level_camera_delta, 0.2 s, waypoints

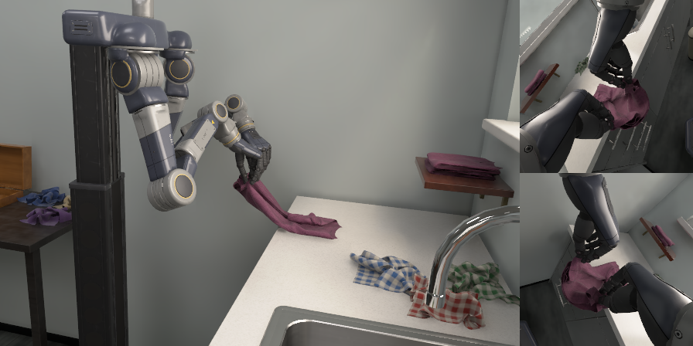R -17 384 1375, 5 100 -1, 93 -4 37, 0, tips 15 39 125, 22 54 127, 3 55 126, -13 47 122, -27 49 109. L 0 385 1474, 5 100 -1, -64 4 77, 0, tips 16 -44 124, 22 -54 127, 4 -51 125, -13 -47 122, -28 -49 109. Base. Camera 1442, 1 25 97, 100 -5 0

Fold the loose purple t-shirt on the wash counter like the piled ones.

R491482498499499498500t505542475i496475488m502487493r500500500l500500500 L493482499499500498500t505462477i496525488m501511494r500500500l500499500 B500500500
